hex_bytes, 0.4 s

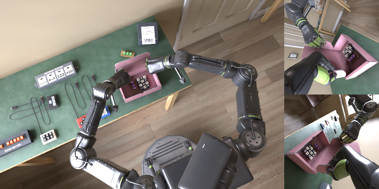R 30 1182 473, -21 86 46, -92 -1 -40, 0, tips 15 29 124, 21 42 123, 5 44 124, -12 46 121, -27 49 109. L -127 1184 408, -21 87 45, -91 -1 -41, 0, tips 16 -31 124, 20 -44 123, 4 -45 124, -12 -46 121, -28 -49 109. Base. Camera 1349, -2 96 26, 100 2 0

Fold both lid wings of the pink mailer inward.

97580182C8084D67FAFFF80281C8027F37E47FB8008008008008008008008008009748038327F94CA7F6FFF800800800800800800800800800800800800800800800800800800
